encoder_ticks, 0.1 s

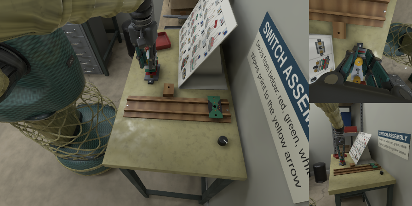R joints 134 33 60 125 -61 -70 0, 544 -48 107, 0 -1 -100, -97 24 0, 22. Torso joints 426. Camera 642 -550 521, -11 59 -80, 99 7 -8
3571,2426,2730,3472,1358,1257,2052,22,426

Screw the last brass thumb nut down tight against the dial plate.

3525,2444,2775,3463,1329,1224,1758,14,427
